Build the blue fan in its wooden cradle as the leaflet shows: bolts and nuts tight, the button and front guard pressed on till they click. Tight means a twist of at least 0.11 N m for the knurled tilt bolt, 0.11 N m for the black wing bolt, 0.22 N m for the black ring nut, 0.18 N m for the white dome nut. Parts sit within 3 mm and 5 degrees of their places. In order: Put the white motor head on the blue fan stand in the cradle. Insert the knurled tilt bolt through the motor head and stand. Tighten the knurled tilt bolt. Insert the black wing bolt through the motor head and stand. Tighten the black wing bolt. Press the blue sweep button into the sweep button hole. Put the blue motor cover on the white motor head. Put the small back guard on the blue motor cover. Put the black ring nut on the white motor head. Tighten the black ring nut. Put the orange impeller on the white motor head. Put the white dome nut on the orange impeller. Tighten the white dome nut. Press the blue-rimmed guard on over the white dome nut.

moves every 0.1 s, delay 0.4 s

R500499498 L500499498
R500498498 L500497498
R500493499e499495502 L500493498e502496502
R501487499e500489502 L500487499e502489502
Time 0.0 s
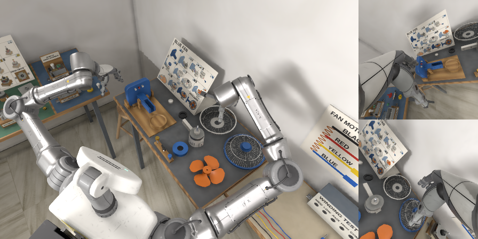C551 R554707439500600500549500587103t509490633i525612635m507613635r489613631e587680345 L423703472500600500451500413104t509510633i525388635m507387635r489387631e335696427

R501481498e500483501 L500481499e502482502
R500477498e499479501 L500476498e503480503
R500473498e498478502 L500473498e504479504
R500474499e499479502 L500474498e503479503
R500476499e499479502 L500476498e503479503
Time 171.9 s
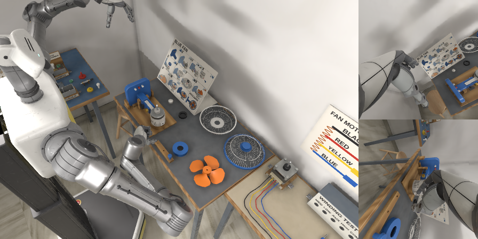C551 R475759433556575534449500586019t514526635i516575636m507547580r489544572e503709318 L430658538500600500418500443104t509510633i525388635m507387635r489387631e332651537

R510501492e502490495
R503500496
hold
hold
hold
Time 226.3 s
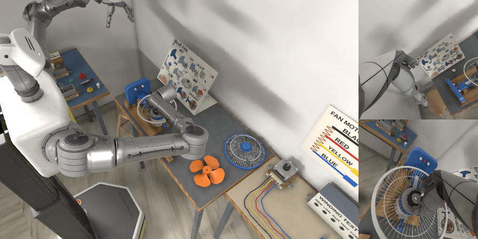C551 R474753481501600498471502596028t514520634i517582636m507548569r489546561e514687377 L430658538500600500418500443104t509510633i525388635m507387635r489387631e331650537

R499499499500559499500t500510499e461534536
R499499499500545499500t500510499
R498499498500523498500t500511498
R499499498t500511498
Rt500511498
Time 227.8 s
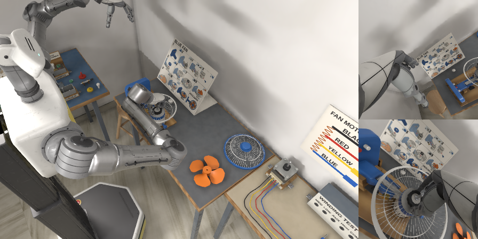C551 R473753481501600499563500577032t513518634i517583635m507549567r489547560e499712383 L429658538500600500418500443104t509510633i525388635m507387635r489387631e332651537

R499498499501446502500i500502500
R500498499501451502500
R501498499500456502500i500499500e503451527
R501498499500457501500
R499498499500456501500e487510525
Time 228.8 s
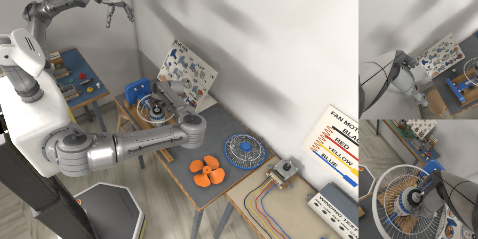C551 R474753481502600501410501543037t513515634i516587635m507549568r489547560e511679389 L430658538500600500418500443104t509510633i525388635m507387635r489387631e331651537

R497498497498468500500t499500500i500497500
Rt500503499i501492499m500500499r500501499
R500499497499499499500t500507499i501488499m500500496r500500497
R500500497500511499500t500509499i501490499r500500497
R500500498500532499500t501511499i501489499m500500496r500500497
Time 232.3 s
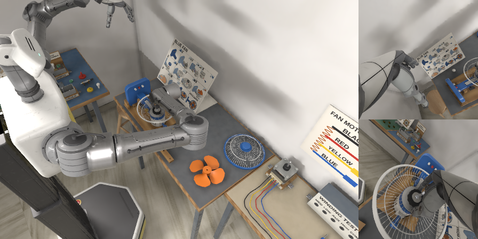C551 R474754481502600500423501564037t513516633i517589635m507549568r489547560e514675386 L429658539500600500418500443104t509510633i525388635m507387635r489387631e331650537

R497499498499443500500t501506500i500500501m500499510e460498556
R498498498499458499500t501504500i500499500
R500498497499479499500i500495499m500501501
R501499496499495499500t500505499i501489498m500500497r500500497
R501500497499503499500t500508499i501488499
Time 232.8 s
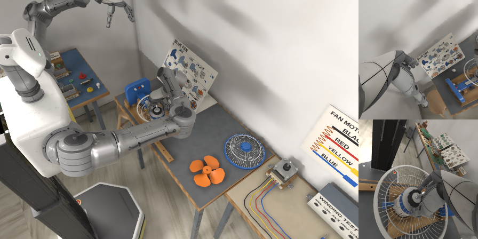C551 R473753481499600502403500475032t513517634i516586636m507546579r489544570e500680407 L430658539500600500418500443104t509510633i525388635m507387635r489387631e331650537

R500500498499522499500t500508499m500500496r500500497
R500500498500543499500t501511499i501489499m500500497r500500497e527503466
R501500497500555500500t501512498m500500497r500500497
R502500497500559500500t501512498m500500497r500500497
R502500497501556500500t501512498i501489498m500500497r500501497e526494457
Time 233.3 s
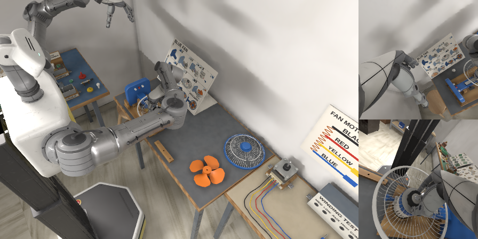C551 R473753481500600500405500468029t513519634i517581635m507547577r489544568e498680409 L430658538500600500418500443104t509510633i525388635m507387635r489387631e332650537

R501500497501551500500t501511498i501488498m500500497r500501497
R500500497502546500500t501510499m500500497r500501497e514497471
R499500497502545501500t500509499m500500497
R499500497502544501500t501509499m500500497r500501498e501534473
R498500497501546500500t501510498
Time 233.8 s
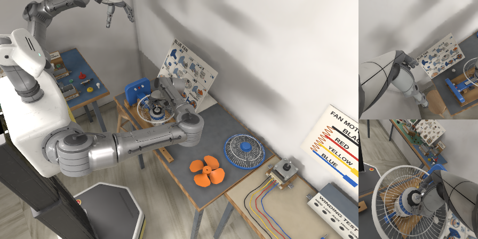C551 R474753481502600498419502559028t514521634i517582635m507547573r489545563e513677387 L430658538500600500418500443104t509510633i525388635m507387635r489387631e331650537

R499500498501553499500t501510498m500501498r500502499
R499500498501558499500t501510498
R499500499502560499500t500509499
R499499499501560499500t500509499
R499499499500560499500t500510499e460536535
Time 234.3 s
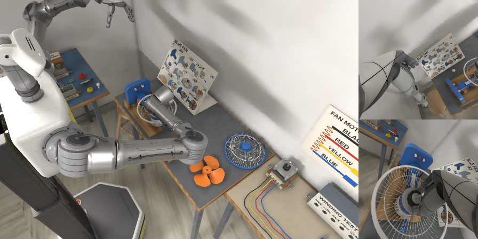C551 R474753481500600498488502599028t514520634i517582635m506548569r489546560e512693376 L430658538500600500418500443104t509510633i525388635m507387635r489387631e331650537

R499499498500548498500t500510498
R499499498500525498500t501511498
R499499498
R499499498500502499500
hold
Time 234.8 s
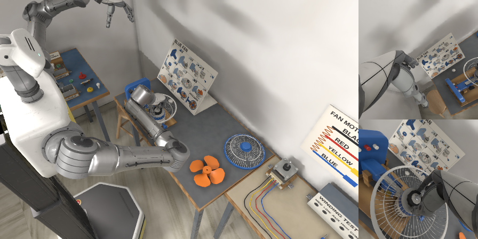C551 R473753481499600500577501564029t513519634i518582635m506549568r489547560e495715386 L430658539500600500418500443104t509510633i525388635m507387635r489387631e332650537

hold
R499499500500499500500t500505499i500494499
R499499500501494500500t500500501i501500500
R500499499501475500500t500499500i500501500e520485484
R500499499501455500500
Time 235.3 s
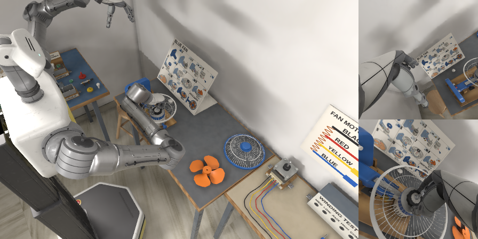C551 R473754481500600499581501559029t514520634i517582635m506549568r489547560e493716387 L430658538500600500418500443104t509510633i525388635m507387635r489387631e332650537

R500499498500445500500t500499499i501500500
R500499498500443501500t500499500i501501500e534459477
R499499499500442502500t500497500i501503500
R499499499500443502500
R499499499500448502500
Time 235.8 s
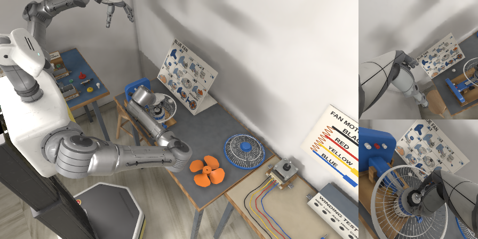C551 R473754481502600499539501592032t513518634i516584635m506549568r489547560e504707379 L430658538500600500418500443104t509510633i525388635m507387635r489387631e331650537

R500499499500454502500
R501499499500457502500
R500499499500458501500e492491525
R498499498500457501500i500500501m500499503r500499503e486517523
R498499497499453501500t500504501i499496501m500499513r500496511
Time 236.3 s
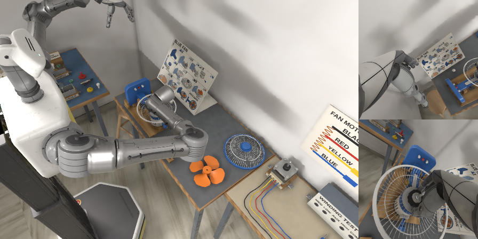C551 R474754481502600499447502585036t513516634i517587635m506548568r489547560e515679381 L430658538500600500418500443104t509510633i525388635m507387635r489387631e331650537

R498499498499448501500i499495500m500499512
R497499498499457500500
R498499498499475500500t500502500i500501500
R500499497499492499500t499499499i500499500
R500499497499501499500t500504499i501494500m500500499r500500499
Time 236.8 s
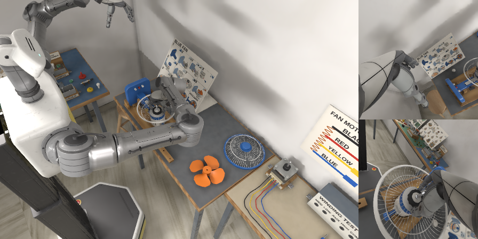C551 R474754481500600502402500520032t513518634i516586636m506547578r489543569e508680395 L430658538500600500418500443104t509510633i525388635m507387635r489387631e331650537

Rt500508499i501489499m500500497r500500497
R500499498500502500500t500511498i501488498
Rt500510498m500500497r500500497
Rt501512498i501488498m500500497r500500497
Rt501512498m500500497r500500497
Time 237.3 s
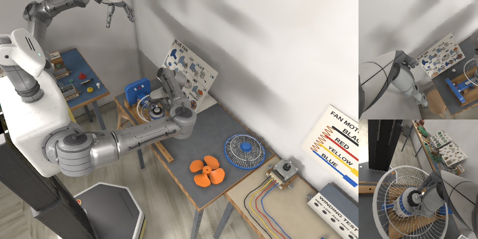C551 R473753481500600501400500500029t513519634i516582636m506547579r489543570e505681400 L430658538500600500418500443104t509510633i525388635m507387635r489387631e332650537

R500499498500513500500t501511499i501490499m500500497r500500497
R500499498500534499500t501510499m500500497r500501497e517496474
R501499497500548499500t500510499i500491499m501500497r500501497
R502499497501550500500t501510499m501500497r500501497
R502500498502548500500t500509499m500500497r500501498
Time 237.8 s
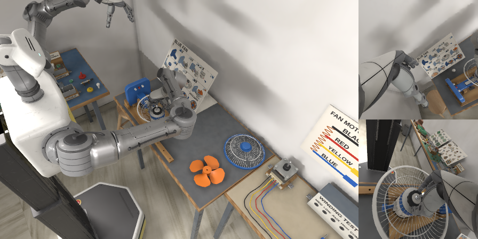C551 R473754481500600500400500507029t513519634i517581635m506548575r489543565e506681399 L429658539500600500418500443104t509510633i525388635m507387635r489387631e332650537

R499501498502545500500t500508499m500500497e508518469
R498500498502546501500t500507499m500500497r500502499e498550467
R499500497502549500500
R499500497502553499500
R499500498501555499500
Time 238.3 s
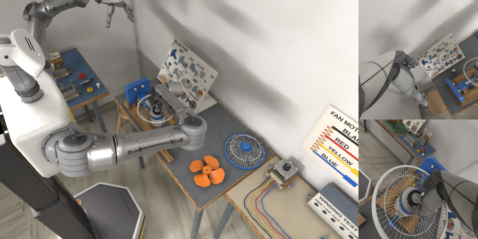C551 R474753481501600498437502578029t514520634i517582636m507548571r489545561e514679382 L429658538500600500418500443104t509510633i525388635m507387635r489387631e331650537

R500500499501553499500
R499500499501536499500
hold
hold
hold
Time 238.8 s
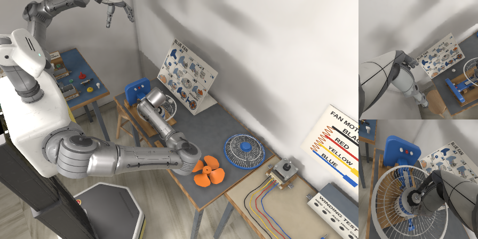C551 R473753481499600499522502598028t514520634i516582636m507548568r489546560e505707375 L430658538500600500418500443104t509510633i525388635m507387635r489387631e331650537

R499499498500503499500
R499500498500507499500t501515498i501484497m500500501r500500501
R499500498500515499500t502524495i502475494
R499500498500523500500t502527493i503472492
R498499499500527500500t502528493i503471492m500501499r500500499
